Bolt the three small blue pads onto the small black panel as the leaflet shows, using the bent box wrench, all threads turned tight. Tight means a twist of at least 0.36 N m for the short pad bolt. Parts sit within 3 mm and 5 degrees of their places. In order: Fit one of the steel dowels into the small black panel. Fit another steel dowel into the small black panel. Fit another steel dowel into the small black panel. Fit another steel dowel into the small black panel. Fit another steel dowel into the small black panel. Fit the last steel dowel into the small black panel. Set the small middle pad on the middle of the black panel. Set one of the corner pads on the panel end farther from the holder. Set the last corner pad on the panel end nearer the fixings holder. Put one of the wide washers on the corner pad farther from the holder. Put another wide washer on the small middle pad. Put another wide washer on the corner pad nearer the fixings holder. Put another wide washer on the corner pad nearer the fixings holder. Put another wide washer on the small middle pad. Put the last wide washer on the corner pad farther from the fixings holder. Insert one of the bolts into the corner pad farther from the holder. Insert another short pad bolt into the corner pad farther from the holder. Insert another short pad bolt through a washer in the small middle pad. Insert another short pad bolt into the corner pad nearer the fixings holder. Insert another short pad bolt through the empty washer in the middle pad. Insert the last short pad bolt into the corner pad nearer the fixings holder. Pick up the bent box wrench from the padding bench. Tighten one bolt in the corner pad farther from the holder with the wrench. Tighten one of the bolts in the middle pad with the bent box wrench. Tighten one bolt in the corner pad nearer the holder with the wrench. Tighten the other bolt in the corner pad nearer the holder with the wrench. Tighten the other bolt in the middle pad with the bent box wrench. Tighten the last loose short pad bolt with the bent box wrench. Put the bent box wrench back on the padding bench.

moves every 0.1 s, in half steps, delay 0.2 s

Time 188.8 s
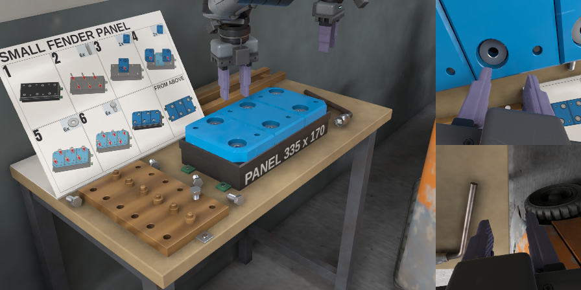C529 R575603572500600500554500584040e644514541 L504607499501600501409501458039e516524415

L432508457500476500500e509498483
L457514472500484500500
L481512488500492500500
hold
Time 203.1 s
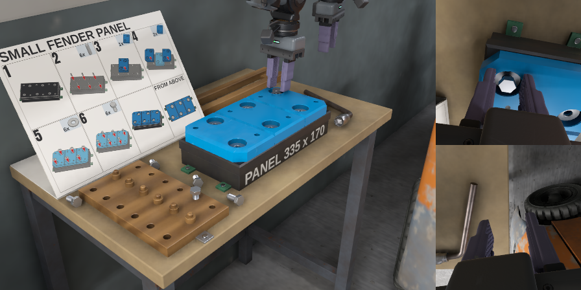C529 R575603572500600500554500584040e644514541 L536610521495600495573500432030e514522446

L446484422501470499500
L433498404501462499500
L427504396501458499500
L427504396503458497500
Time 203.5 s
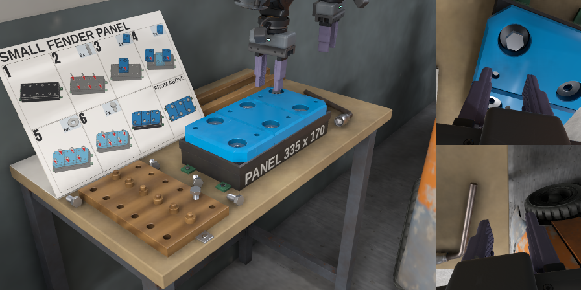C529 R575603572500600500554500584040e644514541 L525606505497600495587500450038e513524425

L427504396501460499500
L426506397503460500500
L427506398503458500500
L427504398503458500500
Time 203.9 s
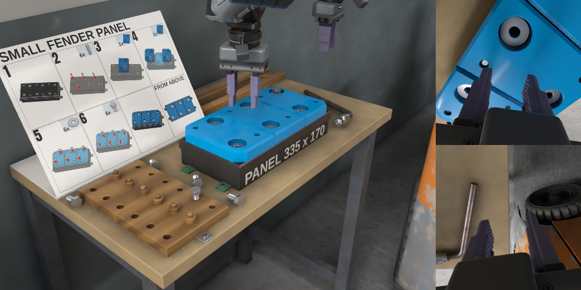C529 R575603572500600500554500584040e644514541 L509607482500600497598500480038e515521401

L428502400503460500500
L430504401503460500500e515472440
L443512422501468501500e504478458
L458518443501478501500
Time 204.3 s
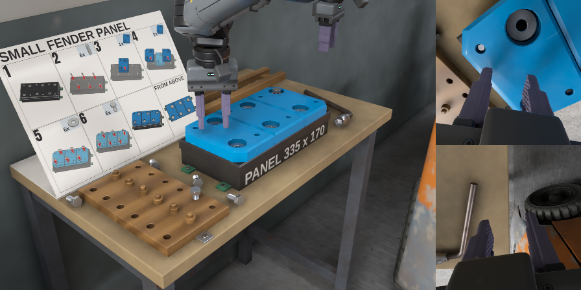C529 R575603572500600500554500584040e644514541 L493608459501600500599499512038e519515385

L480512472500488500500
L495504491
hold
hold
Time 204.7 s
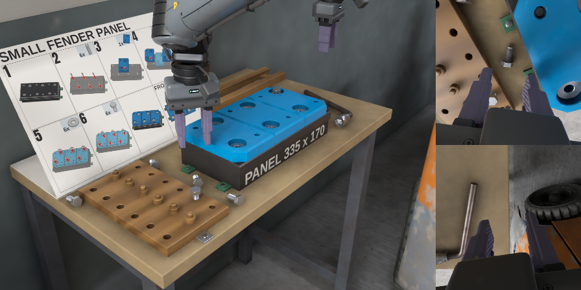C529 R575603572500600500554500584040e644514541 L487610451500600500598500522038e520513382

L503500492500500500494
L506504483
L503522486
L500540497
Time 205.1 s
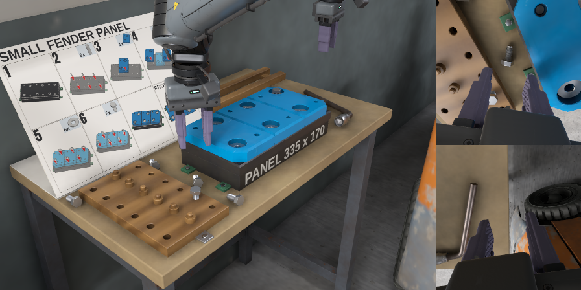C529 R575603572500600500554500584040e644514541 L488610449500600500598500522038e520512381

L500548503
L500550500501500501495
L499552499
L500550500
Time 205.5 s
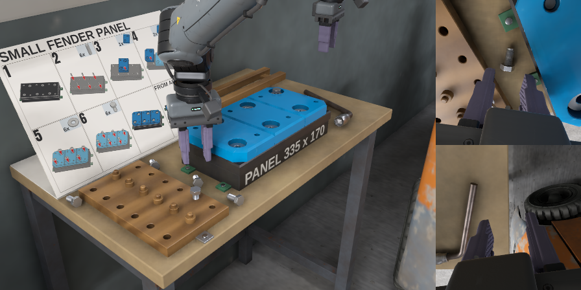C529 R575603572500600500554500584040e644514541 L488621449500600500598500522027e517513383

L501546501
L503542500500500500494
L500526500
L499510499500500500494
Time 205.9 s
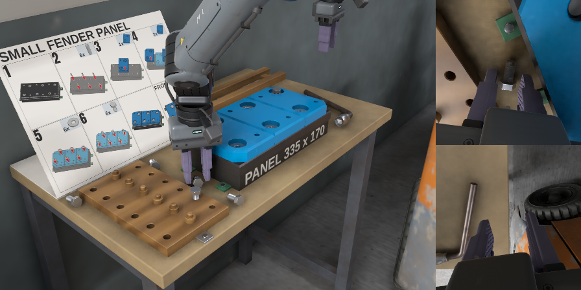C529 R575603572500600500554500584040e644514541 L488631449500600500598500522022e515516388

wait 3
L499496499500500500494
L499486499
L500452500
L501418501
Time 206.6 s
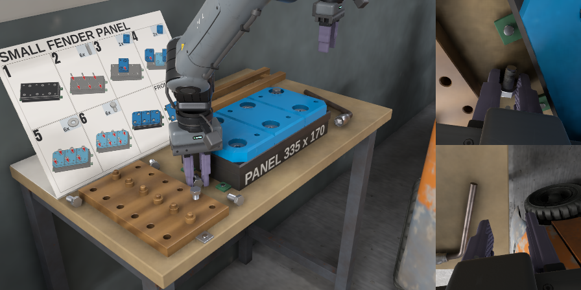C529 R575603572500600500554500584040e644514541 L488631449500600500598500522020e515516388

L507394504500498500500
L515388516500492500500
L542432542499480499500
L567486569499470499500
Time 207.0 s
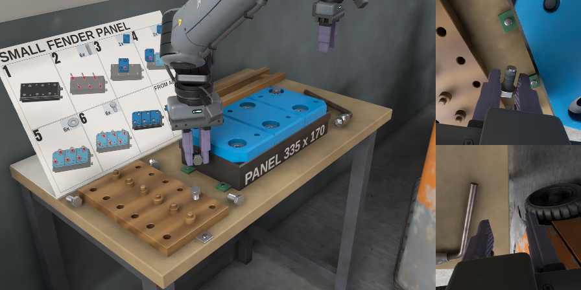C529 R575603572500600500554500584040e644514541 L489612450500600501597500524020e521512380

L567508572500470500500
L549508553501478501500
L526512525501488501500
L510518507
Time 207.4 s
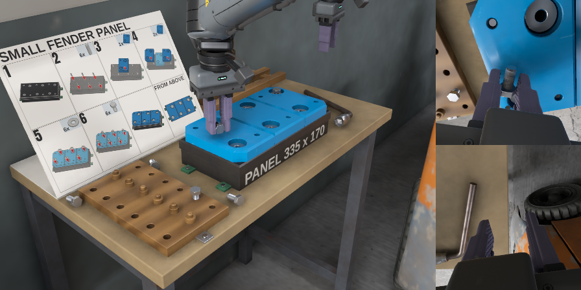C529 R576603572500600500554500584040e644514541 L502608463500600500591500542020e525516386

hold
hold
L500500500
hold
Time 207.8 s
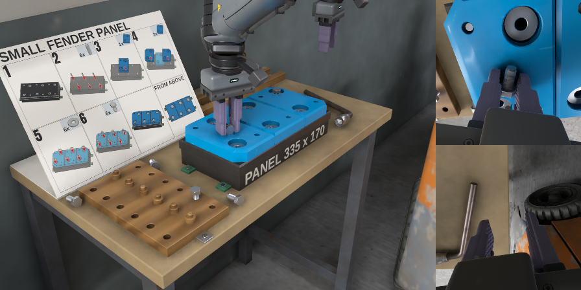C529 R575603572500600500554500584040e644514541 L504611465500600501589500545020e524516387

L500500500500500500511
hold
hold
hold
hold
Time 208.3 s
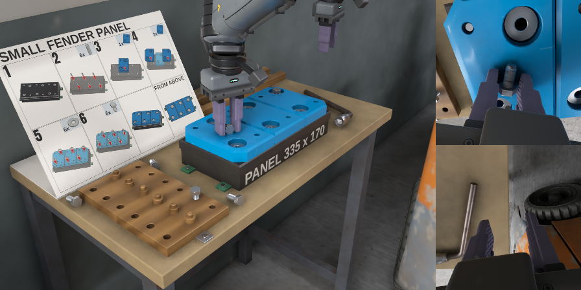C529 R575603572500600500554500584040e644514541 L504611465500600501589500545031e524516387

hold
L500488500
L500472500503500500507
L499462501519500509500
L500460500540500520500
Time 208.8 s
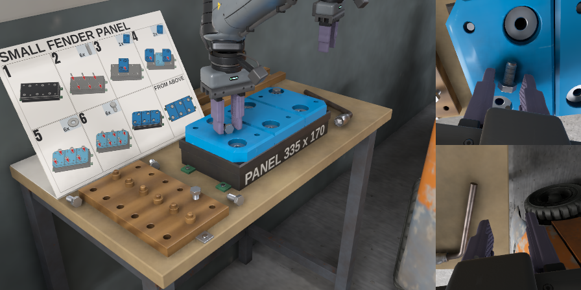C529 R575603572500600500554500584040e644514541 L504608465499600502589500545031e526515386

L502472496553500524500e459434412
L503486497558500527500e509446434
L503490500563500532500
L499488499567500536500
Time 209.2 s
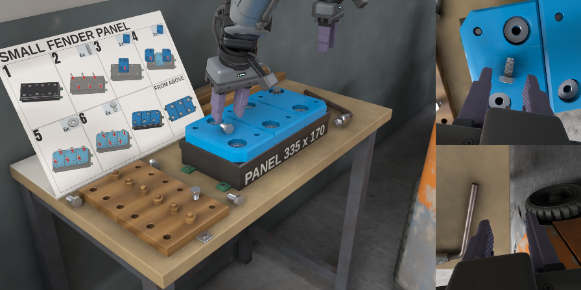C529 R575603572500600500554500584040e644514541 L504602465483591537589499545038e520503369

L497488494570500536500
L503488492568500535500
L505494490564500533500
L506510492554500529500
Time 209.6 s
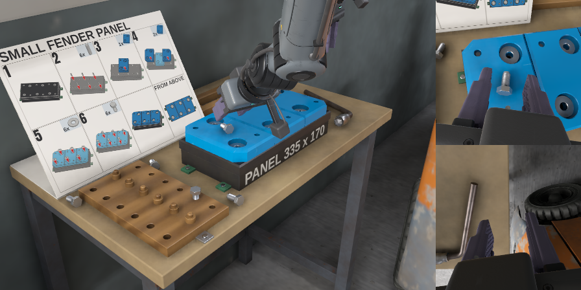C529 R575603572500600500554500584040e644514541 L504599464463555575589499545038e528501366

L504522499540500520496
L498526510519500509500
L494528514506500503500
L494528508
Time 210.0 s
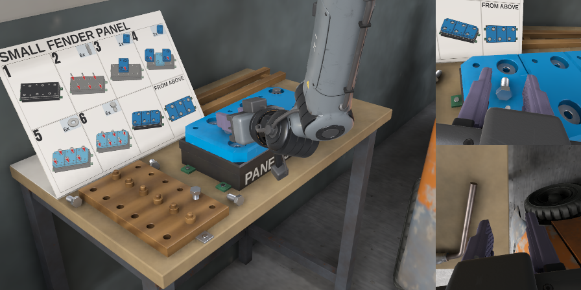C529 R576603572500600500554500584040e644514541 L505603464456524587589500545038e535510378

L498524504500500500466
L500512500
hold
hold
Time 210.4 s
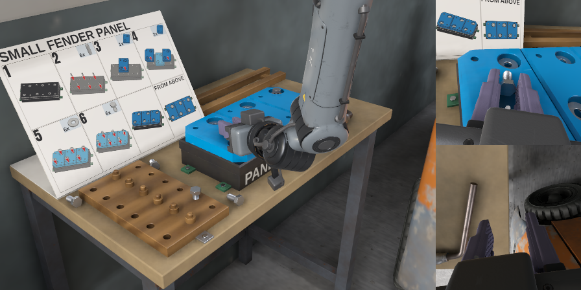C529 R575603572500600500554500584040e644514541 L504607465456523587589500545020e536513383

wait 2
L499498499
L501490501497500497500
L508470517495498486500
L516458537491496470500
L533470562482496451500
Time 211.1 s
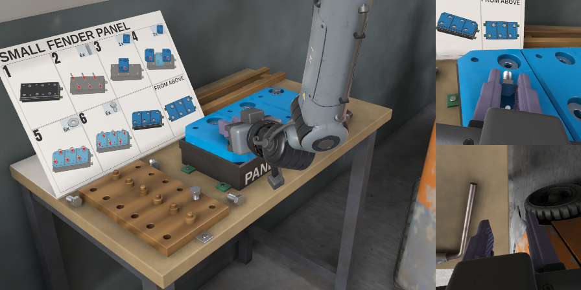C529 R575603572500600500554500584040e644514541 L504606466457525586589498545020e535511379

L554490581474496437500
L572498586467498432500
L584498578461504435500e487516518
L594500565451510442500e487528536
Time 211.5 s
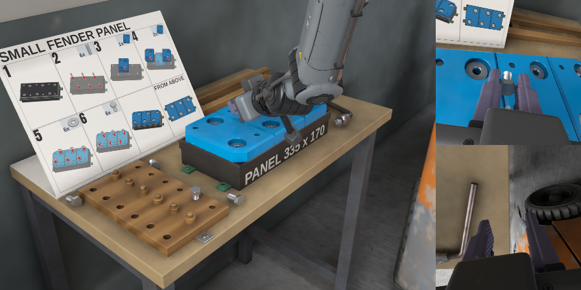C529 R575603572500600500554500584040e644514541 L513601481470554579581471551020e534508375

L597504554445514450500
L593506539439520461500
L581506523433524475500
L559504508431526493500
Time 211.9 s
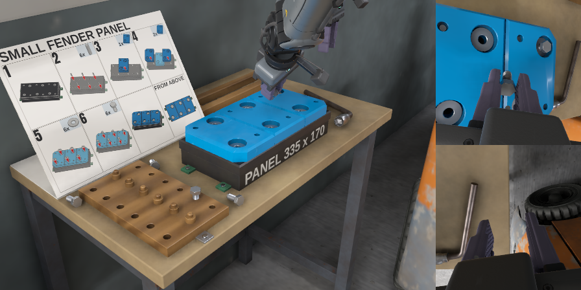C529 R575603572500600500554500584040e644514541 L534601495504585553570460559020e533516387

L540502499435528509500
L516512493450524517500
L499524493465518519500
L495520494481510512500
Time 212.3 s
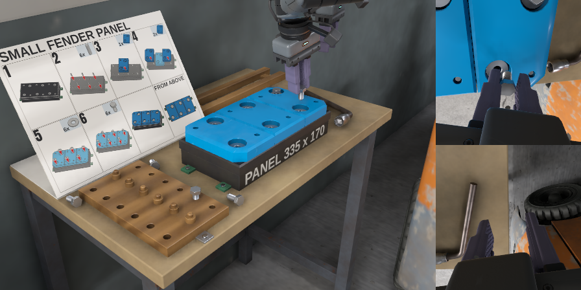C529 R575603572500600500554500584040e644514541 L546601497511599505581488558020e530523408

hold
hold
L500506497501500499500
L497512497502500496500
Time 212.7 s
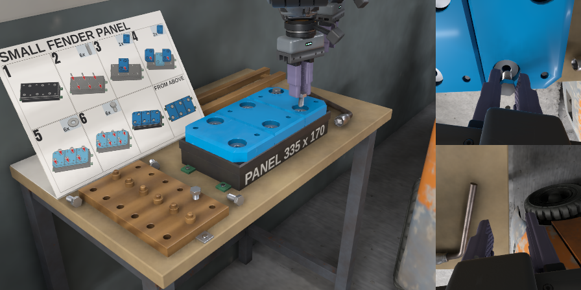C529 R575603572500600500554500584040e644514541 L545604496504600493585500553020e527524414

L497516497
L500514500
L501510501
L500508500
